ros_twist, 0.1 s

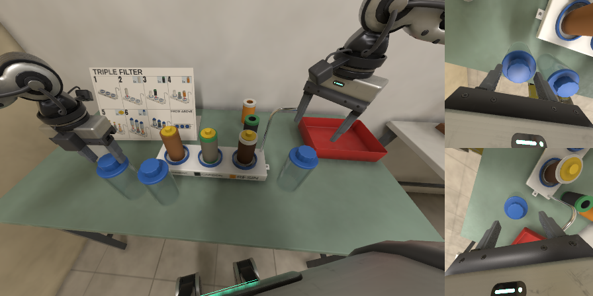R 340 -293 264, -1 2 -100, 89 46 0, 80. L 420 233 182, 0 1 -100, -23 -97 -1, 66. Base. Head -12 48. Camera 117 -17 490, 66 -14 -74, -21 -98 0

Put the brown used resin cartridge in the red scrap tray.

right_twist: {linear: {x: 0.091, y: 0.108, z: 0.003}, angular: {x: 0.19, y: 0.06, z: -1.59}}
right_gripper: {position: 0.080}
left_twist: {linear: {x: 0.039, y: 0.034, z: 0.233}, angular: {x: -0.08, y: 0.01, z: -0.09}}
left_gripper: {position: 0.066}
cmd_vel: {linear: {x: 0.000, y: 0.000}, angular: {z: 0.00}}
head: {pan: 0.00, tilt: 0.00}
